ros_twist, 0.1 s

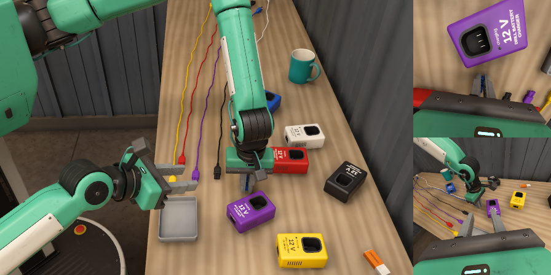R 527 233 191, 22 86 -46, 97 -25 -1, 40. L 546 425 13, 0 0 -100, -75 -66 0, 7. Camera 928 -131 795, -50 54 -68, 73 68 0

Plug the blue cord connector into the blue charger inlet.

right_twist: {linear: {x: 0.000, y: 0.000, z: 0.000}, angular: {x: 0.00, y: 0.00, z: 0.00}}
right_gripper: {position: 0.040}
left_twist: {linear: {x: -0.004, y: -0.006, z: 0.016}, angular: {x: 0.00, y: 0.00, z: 0.00}}
left_gripper: {position: 0.000}
